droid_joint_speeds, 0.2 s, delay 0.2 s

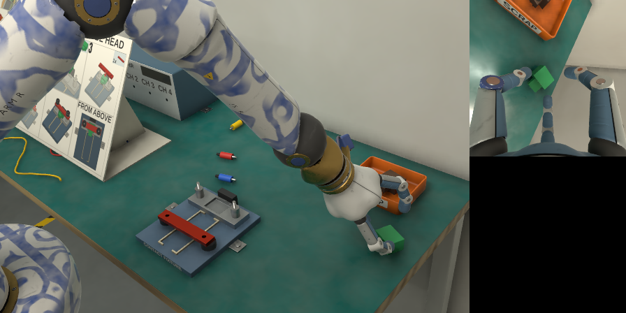R joints 34 48 4 98 28 -1 27, 604 -313 53, 51 -26 -82, -4 -96 29, 61, tips 0 -38 147, 34 19 147, -33 19 147. Torso joints 526. Base. Camera 8 -615 651, 57 60 -57, 67 -73 -11

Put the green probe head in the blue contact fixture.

[0.00, 0.08, 0.00, -0.07, 0.00, -0.01, 0.00, 0.57, 0.000, 0.000, 0.000, 0.000, 0.000, 0.000, 0.000, 0.000, 0.000, 0.000, 0.000, 0.000, 0.00]
